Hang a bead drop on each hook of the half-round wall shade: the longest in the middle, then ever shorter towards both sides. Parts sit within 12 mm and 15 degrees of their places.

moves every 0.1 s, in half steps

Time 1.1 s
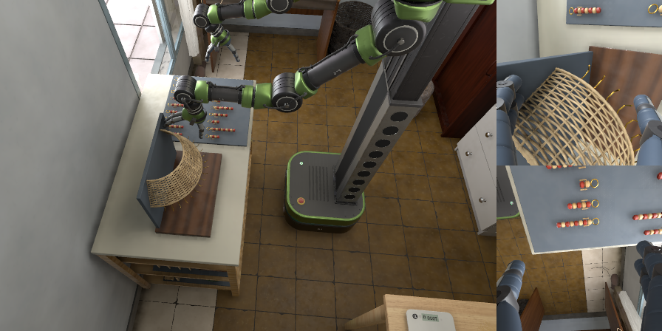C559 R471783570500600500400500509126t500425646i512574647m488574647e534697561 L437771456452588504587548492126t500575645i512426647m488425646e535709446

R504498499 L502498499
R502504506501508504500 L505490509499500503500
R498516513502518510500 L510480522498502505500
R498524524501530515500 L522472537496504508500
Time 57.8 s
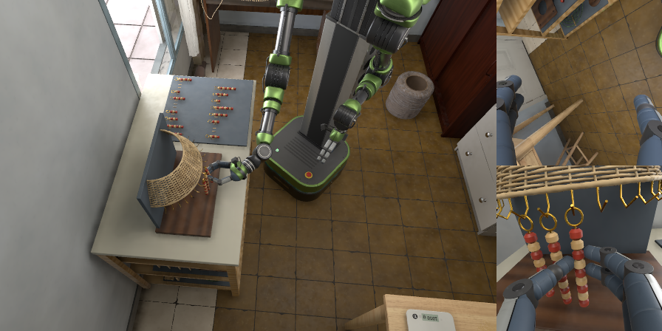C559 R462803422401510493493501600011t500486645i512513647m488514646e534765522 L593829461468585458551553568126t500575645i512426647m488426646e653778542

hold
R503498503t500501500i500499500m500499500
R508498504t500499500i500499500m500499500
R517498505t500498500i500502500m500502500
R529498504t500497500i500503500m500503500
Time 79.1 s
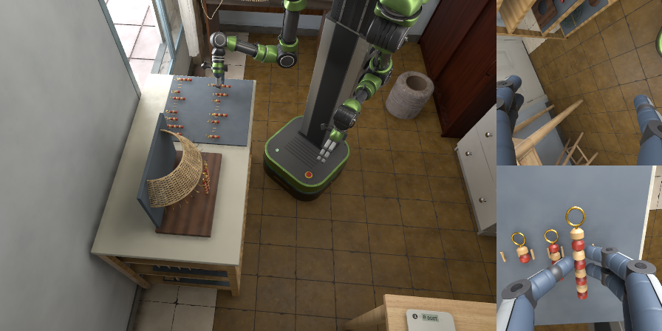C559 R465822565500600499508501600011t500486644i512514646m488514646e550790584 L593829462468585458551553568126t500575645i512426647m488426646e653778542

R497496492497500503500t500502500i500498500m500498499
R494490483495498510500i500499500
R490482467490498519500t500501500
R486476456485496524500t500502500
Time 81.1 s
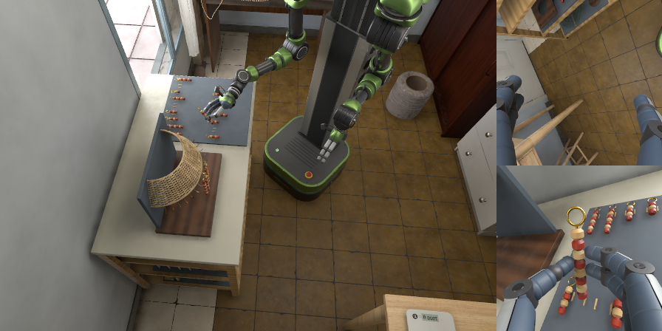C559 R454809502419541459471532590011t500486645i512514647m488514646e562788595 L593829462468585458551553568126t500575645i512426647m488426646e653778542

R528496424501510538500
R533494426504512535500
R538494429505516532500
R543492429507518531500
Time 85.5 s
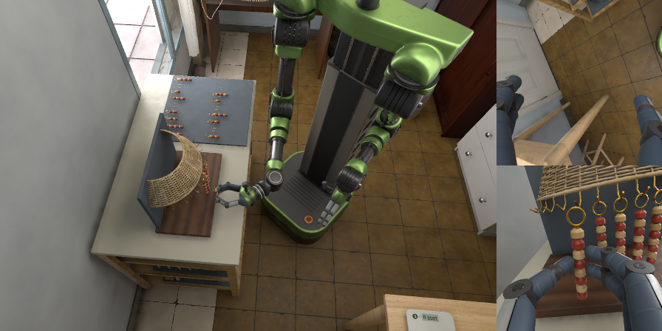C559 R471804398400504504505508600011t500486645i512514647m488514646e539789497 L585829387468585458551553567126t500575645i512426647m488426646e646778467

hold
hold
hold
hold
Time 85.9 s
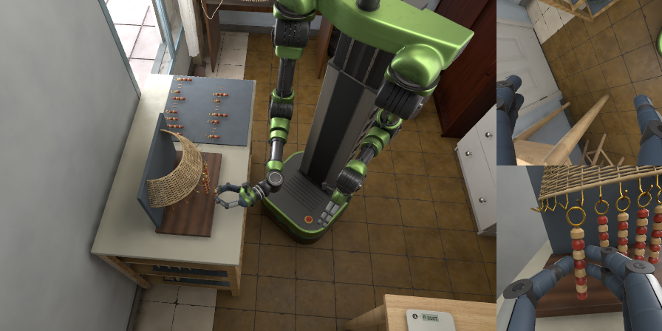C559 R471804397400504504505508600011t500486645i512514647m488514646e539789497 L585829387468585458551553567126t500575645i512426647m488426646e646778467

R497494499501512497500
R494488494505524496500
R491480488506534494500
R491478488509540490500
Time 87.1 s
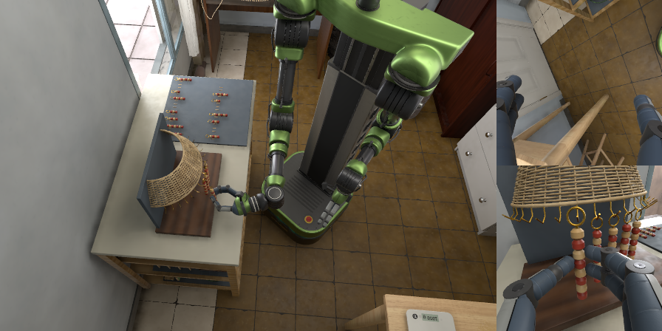C559 R468798395408510538539499592011t500486645i512514647m488514646e537783475 L585829387468585458551553567126t500575645i512426647m488426646e646778467

R479504514
R471504519
R468504518
R472506516
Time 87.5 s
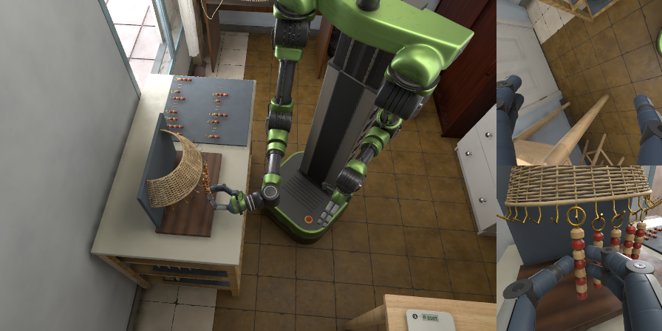C559 R464799398408510539539498592011t500486645i512514647m488514646e535784477 L585829387468585458551553567126t500575645i512426647m488426646e646778467

R475508513
R481512511
R483514511
R488514509
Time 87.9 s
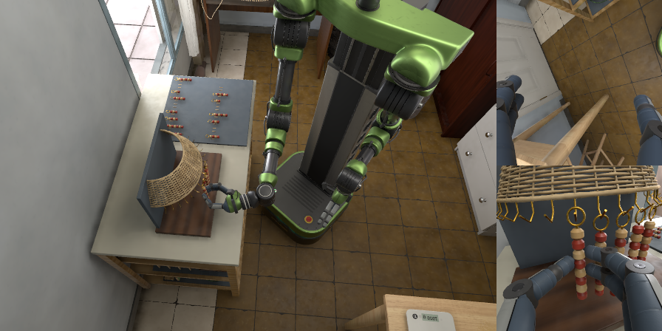C559 R460802399408510539539498592011t500486645i512514647m488514646e534784478 L585829387468585458551553567126t500575645i512426647m488426646e646778467

R491512505
R495506504
hold
hold
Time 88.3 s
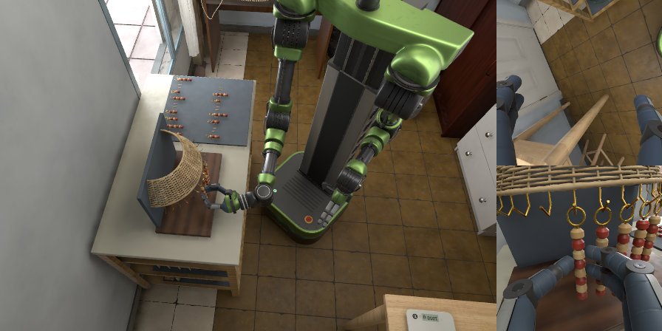C559 R458803400408510539539498592011t500486645i512514647m488514646e534784478 L585829387468585458551553567126t500575645i512426647m488426646e646778467

hold
R503500501t500501500i500499500m500499500
R506500500t500499500i500499500m500499500
R516498496t500498500i500502500m500502500
R526498491t500497500i500503500m500503500
R545498484
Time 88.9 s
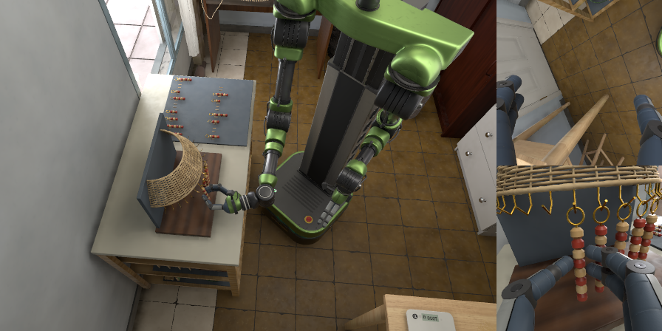C559 R461803399408510539539498592014t500484645i512516647m488515646e535784477 L585829387468585458551553567126t500575645i512426647m488426646e646778467

R560500476m500501500
R560506478496490501500t500499500m500501500
R551514484490478502500
R538522495486466503500t500499500
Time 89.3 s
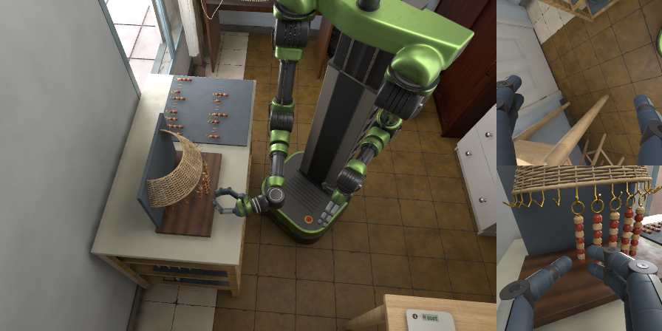C559 R471805395406510533533500594017t500483645i512517647m488517647e537784478 L585829387468585458551553568126t500575645i512426647m488426646e646778467

R527526503484460504500
R515528512484458504500
R507528519485456501500
R499526526487456498500
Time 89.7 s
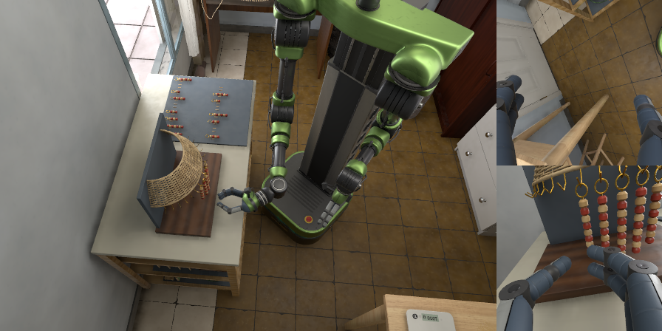C559 R474809395401511510512509599018t500482645i512517647m488517647e539788493 L585829387468585458551553567126t500575645i512426647m488426646e646778467

R496522531488456496500
R496518536490456495500
R496512537491456493500
R499510539495458487500
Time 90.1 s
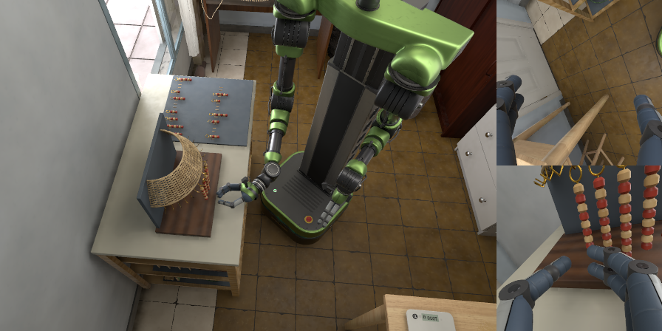C559 R473813400403514479481517597018t500482645i512517647m488517647e541790512 L585829387468585458551553567126t500575645i512426647m488426646e645778467

R503506539498458482500
R508504540501462478500
R510500539502464476500
R510498539504468471500
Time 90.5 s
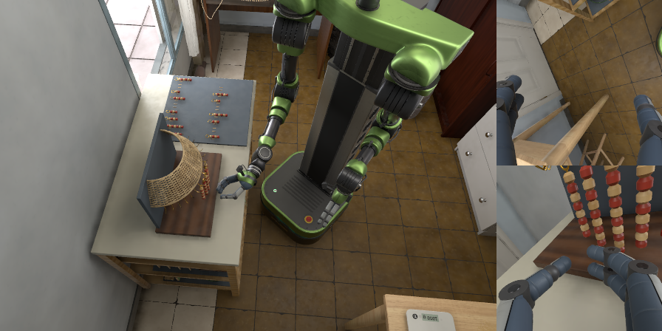C559 R474815407414526456461521589018t500482645i512517647m488517647e547788525 L585829387468585458551553567126t500575645i512426647m488426646e646778467

R509496542506470470500
R506498547512476468500
R505494549514480467500
R502490552519484465500
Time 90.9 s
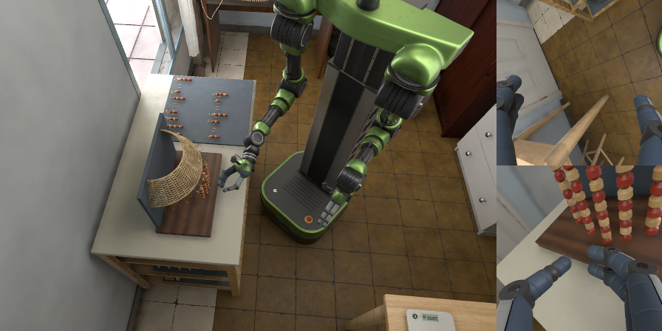C559 R476815415429545445451525584018t500482645i512517647m488517647e555786531 L585829387468585458551553567126t500575645i512426647m488426646e646778467

R499488556524488466500
R494484561528492465500
R490482567528498466500
R483480576531502468500
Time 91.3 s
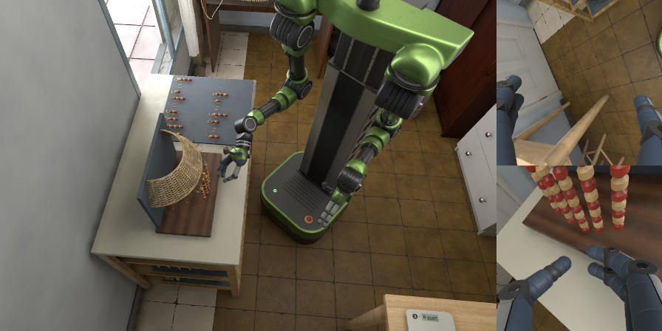C559 R475812425445567450452523584018t500482645i512517647m488517647e560786528 L585829387468585458551553567126t500575645i512426647m488426646e646778467

R477480585531506468500
R471482596531510468500
R466486606530514470500
R458494613524518472500
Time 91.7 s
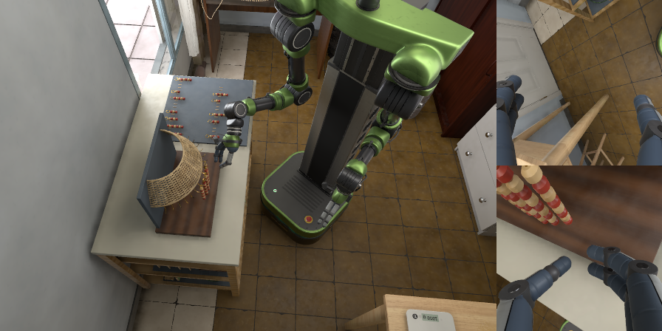C559 R470810443457584467460515590018t500482645i512517647m488517647e558787520 L585829387468585458551553567126t500575645i512426647m488426646e646778467

R448502614520520474500
R435510608516522475500
R422516602516522475500
R410520594515524476500
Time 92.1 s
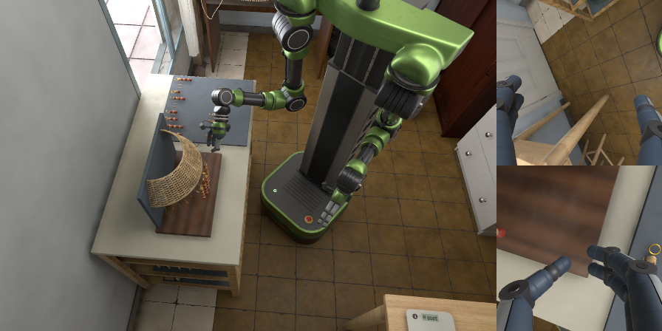C559 R460811463469593482474510596018t500482645i512517647m488517647e551789512 L585829387468585458551553567126t500575645i512426647m488426646e646778467

R403522586513524476500
R397524580510524475500
R392524573508522476500
R388524568507522478500
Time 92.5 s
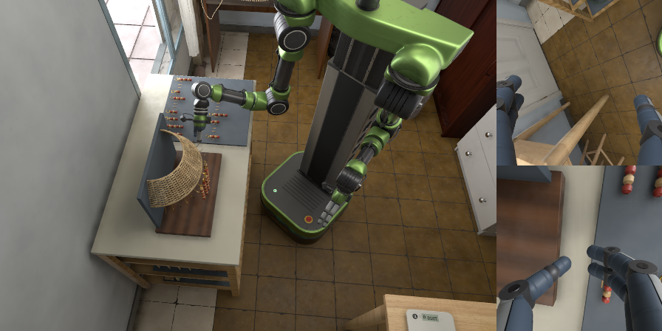C559 R444815477481598491488507599018t500482645i512517647m488517647e531789508 L585829387468585458551553567126t500575645i512426647m488426646e646778467

R386522562507522478500
R389520557508520480500
R392518549507518483500
R406516540506514487500
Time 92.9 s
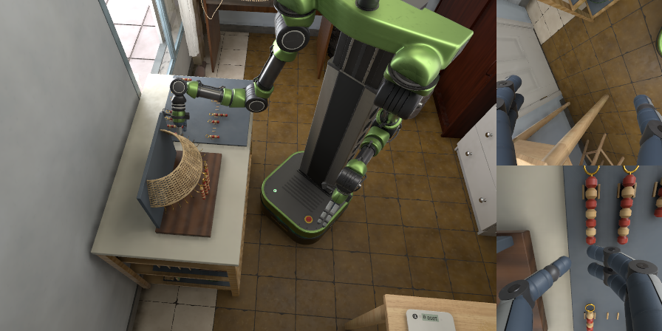C559 R421820489495600497504503600018t500482645i512517647m488517647e508784509 L585829387468585458552553567126t500575645i512426647m488426646e646778467

R425512533505512490500
R454504521
hold
hold
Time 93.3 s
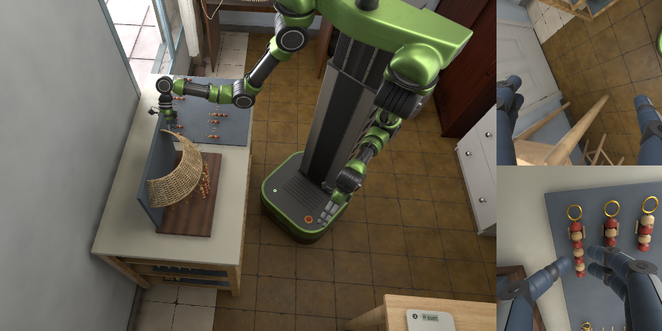C559 R410822493500600499509501600018t500482645i512517647m488517647e497779510 L585829387468585458552553567126t500575645i512426647m488426646e646778467

hold
R504498499500500500500
R502500499
R502506499
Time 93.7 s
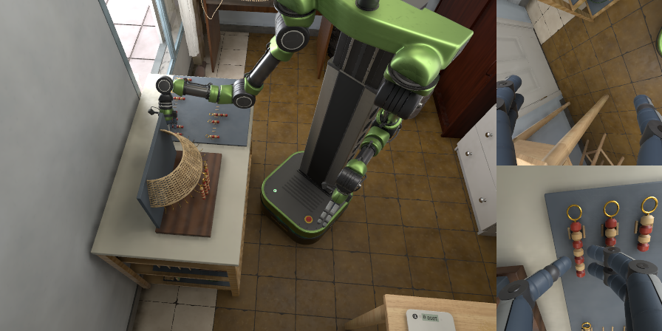C559 R411822493500600499509501600018t500482645i512517647m488517647e497779510 L585829387468585458552553567126t500575645i512426647m488426646e646778467

R499516498
R499524498
R501528497
R502524499
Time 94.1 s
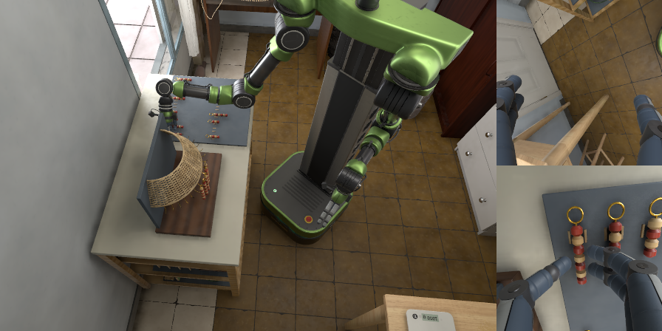C559 R410826493500600499509501600018t500482645i512517647m488517647e497779510 L585829387468585458552553567126t500575645i512426647m488426646e646778467

R503518501
R503510501
hold
hold
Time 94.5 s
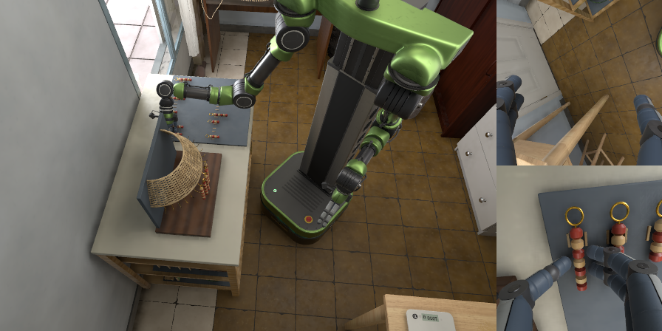C559 R410828493500600500509500600018t500482645i512517647m488517647e498779510 L585829387468585458551553567126t500575645i512426647m488426646e646778467

hold
Rt500501500i500499500m500499500
Rt500504499i500497499m500497499
Rt500505498i500496499m500496499
Rt500505498i500495499m500496499
R503496497t500503499
